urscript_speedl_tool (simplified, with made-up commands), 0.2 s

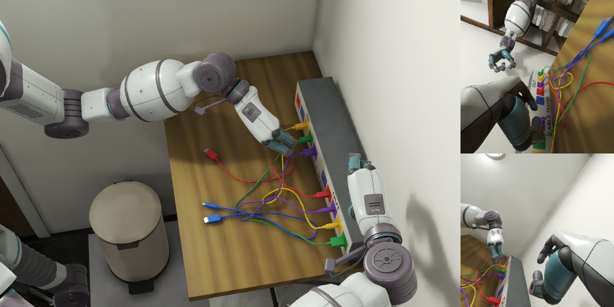R 247 981 632, 3 73 69, -4 -68 73, 8, tips 24 38 133, 26 79 135, 9 55 93. L 132 1119 839, 65 76 7, -39 25 89, 6, tips 24 -39 133, 26 -78 135, 9 -54 93. Base. Camera 1205, -1 81 59, 100 1 0

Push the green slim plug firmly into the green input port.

right: speedl(in_tool([0.000, 0.000, 0.000, 0.00, 0.00, 0.00]), a=5)
right: rq_move(237)
right: set_thumb([0.000, 0.000, 0.000])
right: set_index([0.000, 0.000, 0.000])
right: set_middle([0.000, 0.000, 0.000])
left: speedl(in_tool([-0.027, 0.088, -0.011, -0.08, -0.12, -0.05]), a=5)
left: rq_move(241)
left: set_thumb([0.000, 0.000, 0.000])
left: set_index([0.000, 0.000, 0.000])
left: set_middle([0.000, 0.000, 0.000])
set_base([0.000, 0.000, 0.00])
